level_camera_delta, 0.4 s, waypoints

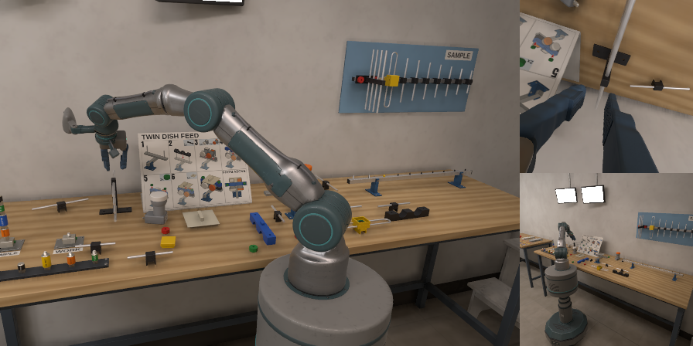R -502 448 1293, -17 87 47, -95 0 -33, 34. Base. Camera 631, 2 33 94, 100 -5 0

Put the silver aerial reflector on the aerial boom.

R496502500501500500500
